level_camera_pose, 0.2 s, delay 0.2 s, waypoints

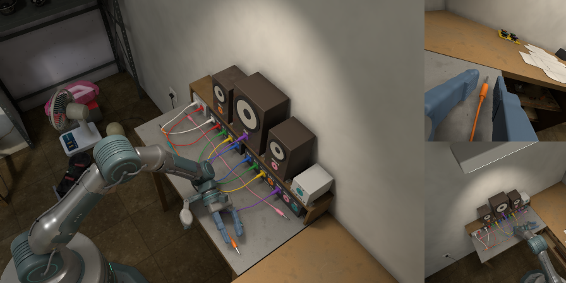R 25 1124 466, 38 37 -84, -89 -8 -44, 31. Base. Camera 1167, -2 78 62, 100 3 0
R506781367538537416411492456031 B500500500

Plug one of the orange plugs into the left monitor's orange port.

R508788366538537415410492456021
